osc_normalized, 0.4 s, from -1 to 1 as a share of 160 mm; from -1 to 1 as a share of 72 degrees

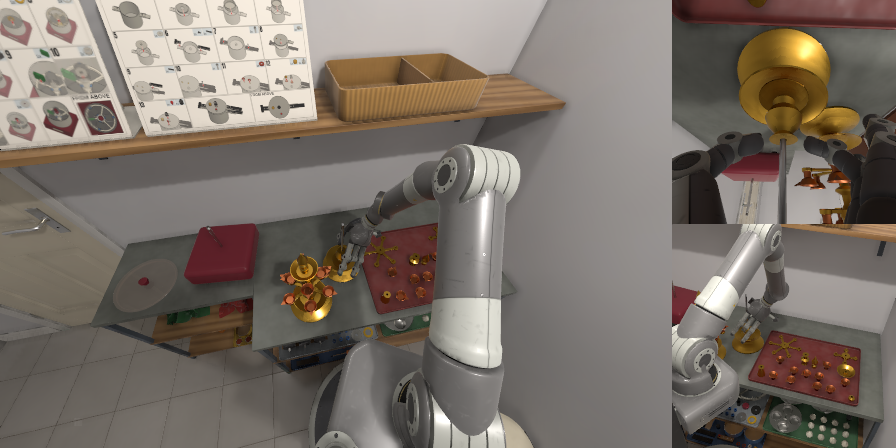R 501 311 124, -27 47 -84, -88 -47 2, 48, tips 0 -37 158, 30 108 170, 0 35 161, -30 106 171. Base. Head 18 50. Camera 13 180 908, 61 19 -77, 30 -95 0

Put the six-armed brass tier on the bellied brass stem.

[0.065, -0.123, 0.174, -0.028, -0.022, 0.271, 0.34, 0.000, 0.000, 0.000, 0.000, 0.052, -0.043, 0.000, -0.006, 0.002, 0.000, 0.067, -0.052, 0.000, 0.000, 0.000, 0.000, 0.000]
